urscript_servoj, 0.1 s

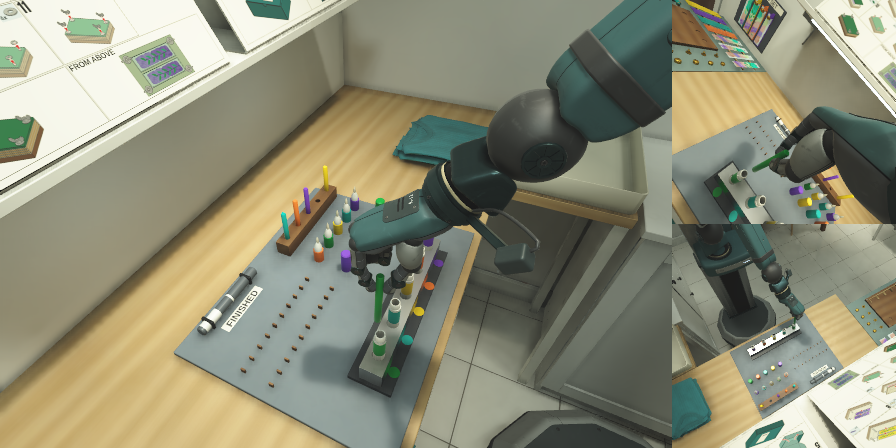R joints -18 20 123 -2 0, 544 177 1007, 4 1 -100, 95 32 4, 0, tips 15 35 124, 16 56 125, 7 45 63. Torso joints 682. Camera 434 451 1383, 38 -62 -68, -87 -49 -4
servoj([-0.3206, 0.3472, 2.1509, -0.0420, -0.0013])
rq_move(255)
set_thumb([0.015, 0.035, 0.124])
set_index([0.016, 0.056, 0.125])
set_middle([0.007, 0.045, 0.063])
set_torso([0.682])

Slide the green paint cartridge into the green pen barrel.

servoj([-0.3230, 0.3514, 2.1553, -0.0509, -0.0025])
set_thumb([0.016, 0.043, 0.122])
set_index([0.017, 0.049, 0.122])
set_middle([0.007, 0.044, 0.063])
